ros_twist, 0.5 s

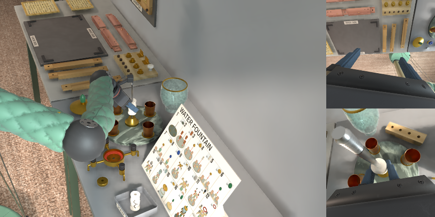R 735 80 101, 59 26 -77, 41 -91 0, 32. L 518 636 477, 0 0 -100, 0 -100 0, 110. Base. Camera 631 -1426 1185, 12 80 -58, 99 -11 5

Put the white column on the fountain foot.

right_twist: {linear: {x: 0.000, y: 0.000, z: -0.039}, angular: {x: 0.00, y: 0.00, z: 0.00}}
right_gripper: {position: 0.001}
left_twist: {linear: {x: -0.001, y: 0.000, z: 0.000}, angular: {x: 0.00, y: 0.00, z: 0.00}}
left_gripper: {position: 0.110}
cmd_vel: {linear: {x: 0.000, y: 0.000}, angular: {z: 0.000}}
